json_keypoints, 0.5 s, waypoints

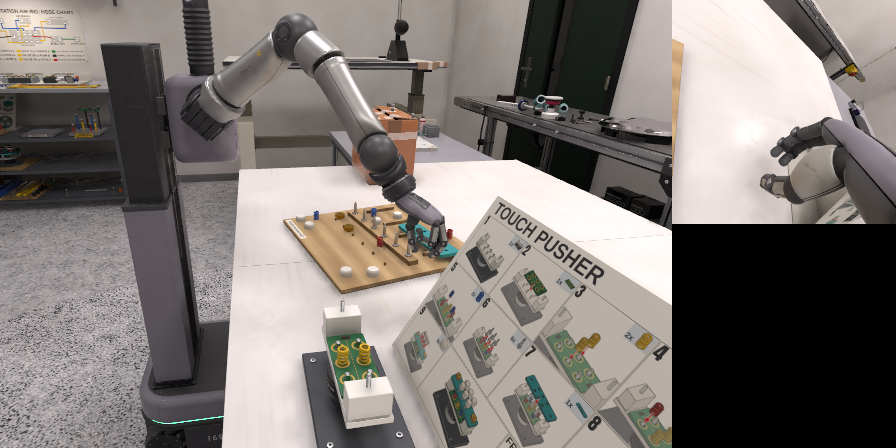R 476 -516 853, 0 -1 -100, 80 -60 0, 19, tips 12 23 105, 20 55 105, 5 55 105, -9 33 55. Base. Camera 168 -1213 1220, 18 90 -39, 98 -19 2
{"arm": {"points": [476.2, -515.8, 972.5, 460.7, -504.8, 852.4, 492.2, -528.1, 852.6], "thumb": [12.1, 23.3, 104.6], "index": [20.2, 54.9, 105.4], "middle": [4.8, 55.4, 105.0], "ring": [-8.5, 33.5, 54.9]}, "base": [0.0, 0.0, 0.000]}

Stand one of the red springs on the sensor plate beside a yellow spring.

{"arm": {"points": [596.9, -350.8, 956.7, 580.1, -340.6, 836.7, 613.6, -361.4, 836.7], "thumb": [12.3, 23.6, 104.7], "index": [20.2, 54.7, 105.4], "ring": [-8.5, 33.5, 55.0]}}
